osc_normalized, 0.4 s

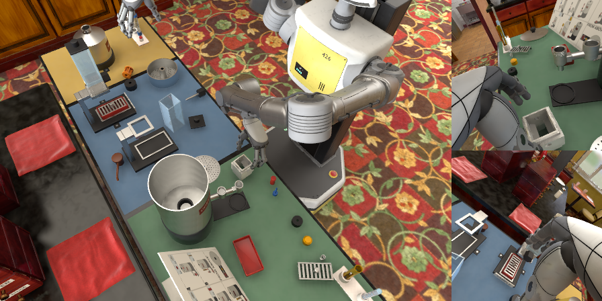R 557 -415 390, 0 0 -100, 100 0 0, 104, tips 9 -10 133, 25 112 135, 7 113 135, -11 113 131. L 490 71 109, 31 0 -95, 1 -100 0, 74, tips 11 -6 134, 26 -96 136, 7 -96 135, -11 -43 71. Base. Camera 900 487 1076, -32 -42 -85, -79 61 0

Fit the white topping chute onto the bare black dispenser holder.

[0.000, 0.000, 0.000, 0.000, 0.000, 0.000, -1.00, 0.000, 0.000, 0.000, 0.000, 0.000, 0.000, 0.000, 0.000, 0.000, 0.000, 0.000, 0.000, 0.052, 0.004, -0.094, 0.000, 0.000, 0.000, -0.43, 0.000, 0.000, 0.000, 0.000, 0.000, 0.000, 0.000, 0.000, 0.000, 0.000, 0.000, 0.000, 0.000, 0.000, 0.000]
